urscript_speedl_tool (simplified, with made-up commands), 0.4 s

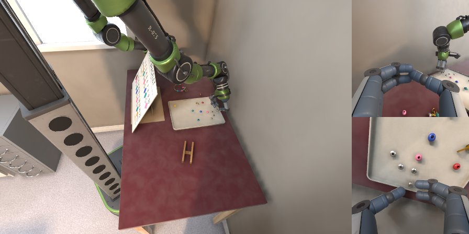R 265 702 654, 0 100 0, -54 0 84, 18, tips 0 -18 129, 12 17 131, -12 17 130. L 64 538 916, 97 -5 -25, -24 19 -95, 0, tips 0 5 129, 12 -4 130, -12 -4 130. Base. Camera 732, 2 77 64, 100 -2 0

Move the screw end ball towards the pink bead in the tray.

right: speedl(in_tool([0.000, 0.000, 0.000, 0.00, 0.00, 0.00]), a=5)
right: rq_move(219)
right: set_thumb([0.000, 0.000, 0.000])
right: set_index([0.000, 0.000, 0.000])
right: set_middle([0.000, 0.000, 0.000])
left: speedl(in_tool([0.000, 0.000, 0.000, 0.00, 0.00, 0.00]), a=5)
left: rq_move(255)
left: set_thumb([0.000, 0.000, 0.000])
left: set_index([0.000, 0.000, 0.000])
left: set_middle([0.000, 0.000, 0.000])
set_base([0.000, 0.000, 0.000])
